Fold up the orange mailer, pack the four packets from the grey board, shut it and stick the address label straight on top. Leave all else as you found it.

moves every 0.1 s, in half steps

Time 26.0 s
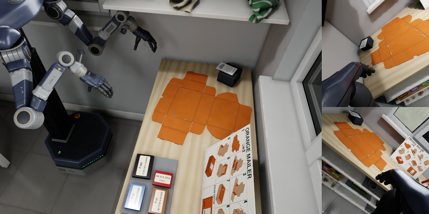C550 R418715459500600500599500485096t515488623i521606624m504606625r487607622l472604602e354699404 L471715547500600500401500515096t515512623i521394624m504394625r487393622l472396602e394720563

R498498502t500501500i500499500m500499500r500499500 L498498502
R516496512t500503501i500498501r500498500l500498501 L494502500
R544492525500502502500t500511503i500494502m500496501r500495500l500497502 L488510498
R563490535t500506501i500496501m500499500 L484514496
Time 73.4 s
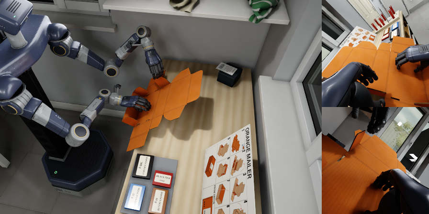C550 R471763471569572487570430485062t515508624i521585625m504585626r488586622l472588609e396736406 L484726503513598486469517594047t515483624i521422625m504420625r488421622l472419609e421734526

L504498496512530488500t500492499i500504500m500502500r500502500l500502500
L506498496512530488500t500499500i500501500m500500501
L506500496512530488500t500494500i500505500m500503500r500503500l500503500
Rm500502501 L506498498510530488500t500503501i500501500m500503500l500502500
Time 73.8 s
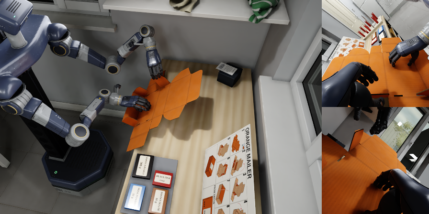C550 R471763471569572487570430486062t515508625i521585625m504585626r488586622l472588609e396736406 L486726503519598492494510599040t515478624i521425625m504422626r488423622l472422609e423730528

L506498498510530488500t500498500i500502500m500502499r500503500l500502500e510482522
L504498498512530486500t501492498i500505499m500503499e508482530
L504498498510528488500t500501500i500501500m500503500l500501500e508482526
L504500498506516494500
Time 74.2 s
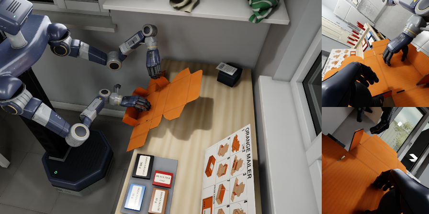C550 R471763471569572487570430486061t515509625i521585625m504585625r488586622l472588609e396735406 L487725503527596494516501599034t515476624i521428625m504425625r488425622l472423609e425726533

L502502500502506498500i500497501
hold
hold
Rt503499500 L506522498t500499500i500501500r500501500l500501500
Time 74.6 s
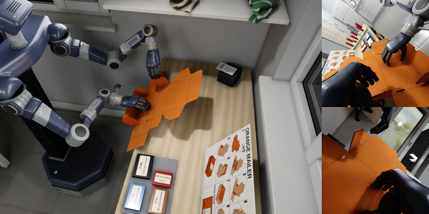C550 R471763471569572487570430486061t515509625i521585625m504585625r488586622l472588609e396736406 L487726503527596494517501599039t515480624i521426626m504426625r488425622l472423609e425725533

L512542496t500499500r500502500l500502500
L516550496t500495499i500503499m500501499
L514546498t500499500i500501500m499500500
L508528498t500496500i500503500m500501500
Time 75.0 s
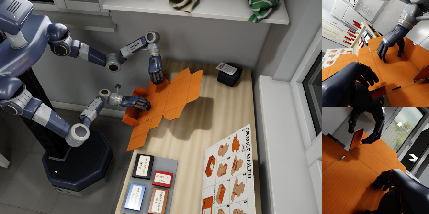C550 R471763471569572487570430486062t515508624i521585625m504585625r488586622l472588609e396736406 L490736502527596494517501599035t515477624i521428625m504427625r488427622l472425609e423729533

Lt501493499i500504500m500502500
Rt504499500m500502501 Lt500501500i500501500m500501500
Lt500501500i500501500m500503500r499503500l500503500
Lt500499500i500501500m500501500
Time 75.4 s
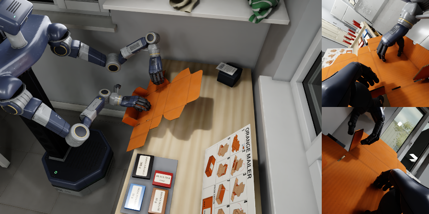C550 R471763471569572487570430486062t515508624i521585625m504585625r488586622l472588609e396736406 L490736502527596494517501599031t515476624i521430625m504429625r487429622l472426609e423729533

Rm500502500 Lt500500501i500501500m500503500
Lt500495500i500503500m500501500r500501500
Lt500499500m500503500r500503500l500503500
Lt500497499m500501500l500504500
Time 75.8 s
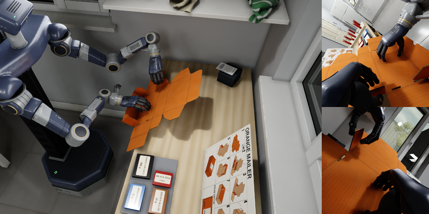C550 R471763471569572487570430486062t515508624i521585625m504586625r488586622l472588609e396736406 L490736502527596494517501599025t515472624i521433625m504431625r487432622l472429609e423729533

Lt501490498i500506499m500503500
Ri500500501m501502502 Lt500499500i500501500m500500501
Lt500493499i500504499m500502500
Ri500501501 Lt499506501i500498500
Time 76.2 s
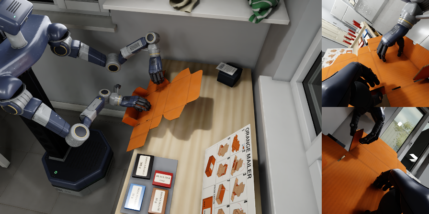C550 R471763471569572487570430486062t515508624i521585626m504585625r488586622l472588609e396736406 L490736502527596494517501599017t516467623i521436625m504433625r487433622l472432609e423729533

L502502498t499502501i500501501m500504500r500503500l500503500
Rm500502501 Lt499500500i500501500m500501499
Lt500500501i500501500m500503500
Lt501494499i500503499
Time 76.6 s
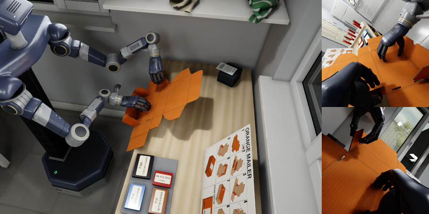C550 R471763471569572487570430486062t515508624i521585626m504586625r488586622l472588609e396736406 L490736502527596494517501599017t515469624i521437625m504436625r487436622l472434609e423729533

L500500500t500499501i500502501r500503500l501503500
Ri500501499 L500500498t500498500i500501500m500500499r500503500
Lt501492498i500504499m500502499
Lt500498499i500502499m500501500l500501500
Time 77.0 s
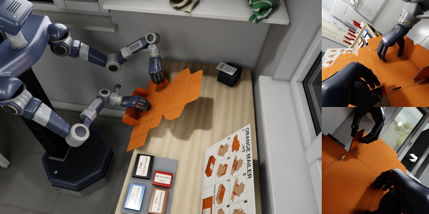C550 R471763471569572487570430486062t515508624i521586625m504585625r488586622l472588609e396736406 L490736501527596494517501599010t516463623i521440625m504437624r487439622l473437609e423729533

Rt504499501 Lt501491497i500505499m500503500
Lt501488495i500507498m500504499
Ri500499500 Lt501489496i500506498m500503499r500503500l500503500
Lt501488496i499507498m500503499r500505500l500504500
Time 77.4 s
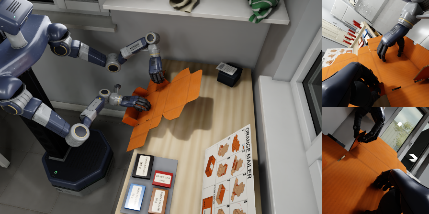C550 R471763471569572487570430486062t515508625i521586625m504585625r488586622l472588609e396736406 L490736501527596494517501599000t516457621i521443624m504441624r487440622l473439609e423729533

Lt501489495i499508497
L500500498t501489496i499509497m500502499l500503500
Lt501488495i500510496m500503499r501504499
hold
Rt504498500 Lt501487495
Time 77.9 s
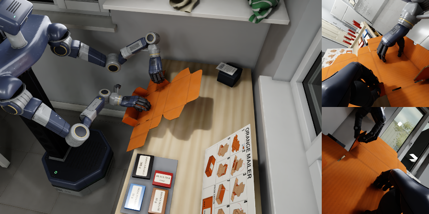C550 R471763471569572487570430486062t515508624i521585625m504585625r488586622l472588609e396736406 L490736501527596494517501599000t516457622i521444624m504442624r488443622l472442609e423729533

Ll500502499
Li499510497
Lm500503499
Lt501486494l501501500
R510516496500502504500 L502502500i499511496
R512514494502502514500 L504510500
R514514494504500524500 L506518500
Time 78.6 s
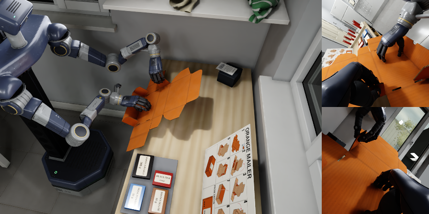C550 R471763471566574487573433485062t515508624i521585625m504585625r488586622l472588609e396735406 L490737501527596494517501599000t516457622i521444625m504443624r488443622l473442609e423729533

R516514494506500528500 L506522500
R514516494506500530500 L506524498
R514518494506500530500m500503502 L504526500
R514518494506502530500t504500500i500501501e510486502 L502526500
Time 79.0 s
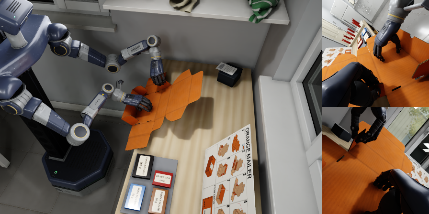C550 R472762471549587491585450483062t515506624i521584625m504584625r488586622l472588609e397733406 L492741501527596494517501599000t515457622i521444625m504443624r488444622l473443609e422731532

R512520494506502530500t504501500i500502501e512484504 L500530500
R512522492506502530500m500505502 L498530500t503485494
R512524492506502532500t505502500i500504500m499506502 L498532500
R512524494506502532500t505503501 L498534500
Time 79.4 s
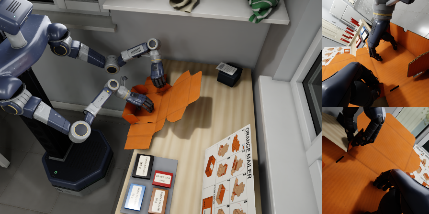C550 R473762471530595495594470481062t514506624i521583626m504583625r488586622l472588609e400729407 L492746501528596494517501599000t515457622i521444625m504443623r488444622l473443609e421733532

R510526494506502530500i500504500m499506502 L496536502i499512495m501502500
R508528494506502530500t505504501m499507502 L494536502
R506528494504502530500t505505501i500499500 L494538502
R506530494504500528500t506505501m499508502 L492538502
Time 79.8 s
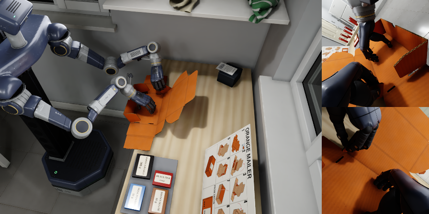C550 R474762471508600499598492481064t514506624i521587626m504584626r488586622l472588609e403725410 L492752501528596494517501599000t515457622i520444625m505443624r488444622l473443609e419736532

R502530496502502516500m499508501 L488536504502500504500
R498530496500502506500t506506501m499509501 L484534504502500506500
L486534504502500506500
Rt505506500 L490534504502500508500
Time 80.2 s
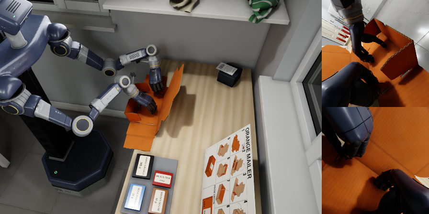C550 R474763471500600501598500481063t515507625i521586626m504584625r488586622l472588609e404724411 L489757502526596494517501599000t516456622i520444625m505443624r488444621l473443609e416739533

Ri500499500 L494532502
Rm499509502 L498530502502500506500
L500528502
Rt506506500 L502528500502500504500
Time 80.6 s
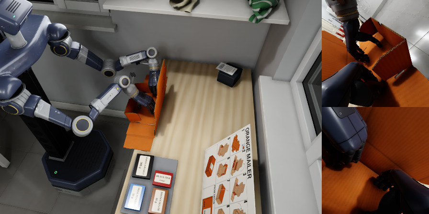C550 R474763471501600500598499481063t515507624i521586626m504585625r488586622l472588609e404724411 L487761502523597495517501599000t517456622i520444625m505443624r488445621l473443609e415740533

Ri500498500 L504528500
Rt506506500i500499500 L504532500502500504500
hold
Li500511497m500503499r500502499
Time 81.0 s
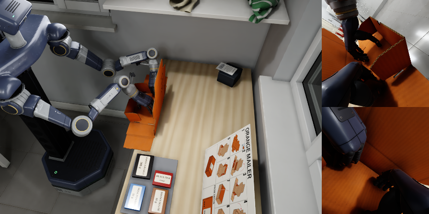C550 R474763471501600500598499481062t515509624i521585626m504586625r488586622l472588609e404724411 L487762502522597495517501599000t517456622i520444625m505444624r488445621l473443609e415740533

Ri500501500 L502530502502498504500
hold
Rm498507501 L502530502
R502526496
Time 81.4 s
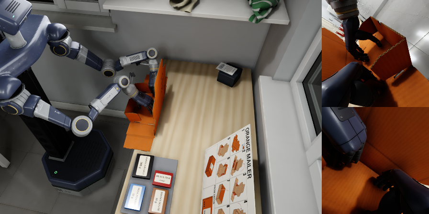C550 R474763471501600500598499481062t515509624i521585626m504586625r488586622l472588609e404724411 L487762502522597495516502599000t517457622i520445625m505444624r488445621l473443609e415740533

R500506496500500502500e502496494
R496482496500498502500e506486490
R496460498500498502500t499500500m499503501
R494442498500496500500t496499500i500497500m501498500r500498500l500498500
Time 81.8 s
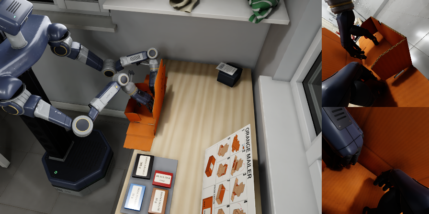C550 R472757470500600500599500483061t519513624i521586626m502593626r488585622l472588609e405722409 L487762502521598495516502599000t517457622i521445625m505444624r488445621l473443609e415740533

R496428482498496496500t495499500i500499500m501501499r500499500l500499500
R498418462498500494500t497508500i500497500m501500499
R500416452500500494500t498501500i500497500m501497499r500497500l500498500e502470462
R498426446500500494500t499503500i500495500m501488500r500495500l500496500e498472456
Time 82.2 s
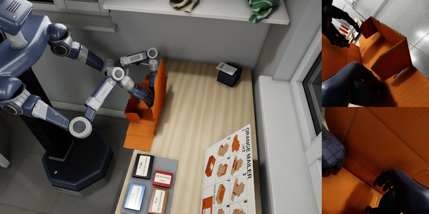C550 R472738462505600500599495484055t515516624i521582626m504590625r488583622l472585609e406716403 L487762502521598495517502599000t517457622i521445625m505444624r488445621l473443609e415740533

R495460428498500492500i500495500m500488500l500496500e483494442
R491494410498500490500t500503500i500495500m500488500r500495500l500496500e465518428
R489508402498500490500t500503500i500497500m500500499r500496500l500496500e453528424
R491510402498500490500t501514498i500493499m500499499r500495500l500495500e445530427
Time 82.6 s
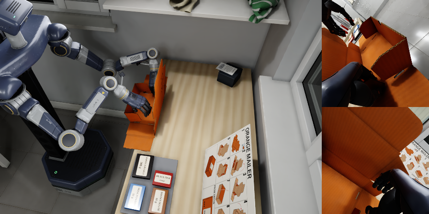C550 R470736441513599498598487484045t515518624i521577626m504580625r488577622l472580609e399718388 L487762502521598495516502599000t517457622i521445625m505444624r488445621l473443609e415740533

R497520408496500486500t500499500i500499500m500498500r500496500l500496500e439534435
R505532416496500482500t500508499i500494499m500494500r500495500l500495500e433540445
R519552428496500476500t499498501i500498501m500498501r500497500l500498500e430552461
R533568442494500472500i500497500m500495500r500498500l500497500e432558479
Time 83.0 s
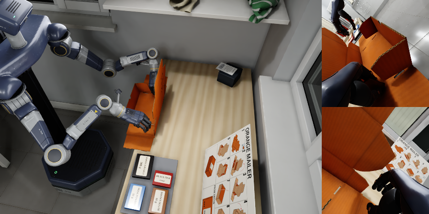C550 R473745423529596496594471484035t515524624i521572625m504576625r488572622l472575609e384728376 L487762502521598495516502599000t517457622i521445625m505444624r488445621l473443609e415740533

R550570466494500474500m500495500e458548502
R562562491496500480500t500501500i500498500m500499500e488530518
R552544520498500488500t501500500i500499500m500498500e514516528
R532526542498498494500i500501500e524506530
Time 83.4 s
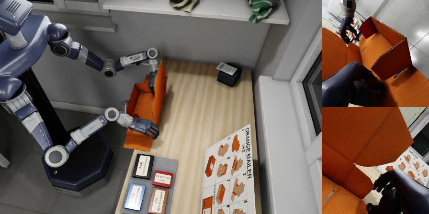C550 R484756423541591493590459486033t515523625i521570625m504573625r488572622l472574609e380735379 L487762502521598495516502599000t517457622i521445625m505444624r488445621l473443609e415740533

R496510542494490500500i500501500
R466498530492478506500m500499500
R458496520492472512500t499500500
R462496516492472516500
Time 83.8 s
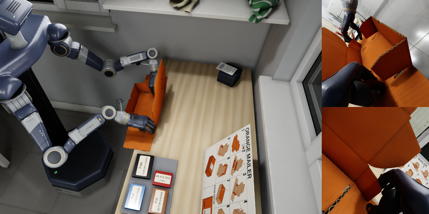C550 R477756429537593494593464503034t515523625i521572625m504571625r488572622l472573609e379734377 L487762502521598495516502599000t517457622i521445625m505444624r488445621l473443609e415740533

R468496522492472518500i500499500
R474494528494472520500e516458478
R482494536496474522500
R490496544498476522500
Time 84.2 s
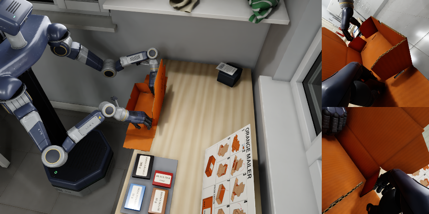C550 R471755435523597496595479524034t515523625i521572626m504571625r488572622l472573609e382726373 L487762502521598495516502599000t517457622i521445625m505444624r488445621l473443609e415740533

R501496556500482522500i501498500
R511496564502492518500
R519500566502508506500e548484544
R526504552502524496500i501501500
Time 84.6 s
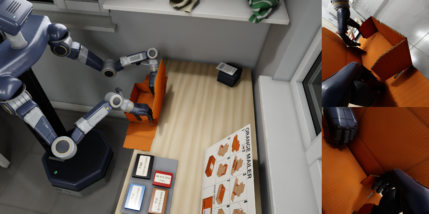C550 R474754448514599498596487523032t515523625i521569625m504570625r488572622l472573609e392720380 L487762502521598495516502599000t517457622i521445625m505444624r488445621l473443609e415740533

R524506538504528488500i500501500
R520506526502530484500
R518506520502530482500i499501500
R520506518504530482500
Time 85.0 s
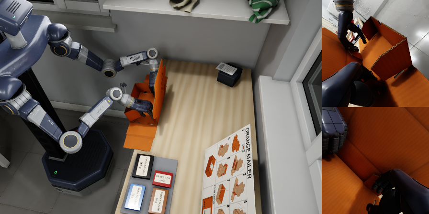C550 R478755453525597496597475500033t515523625i521571625m504570625r488572622l472573609e396724389 L487762502521598495516502599000t517457622i521445625m505444624r488445621l473443609e415740533

R518506516506528482500t501500500
R518504514506526484500e508510530 L500530502
R512504508502516490500m500503501
R504498502
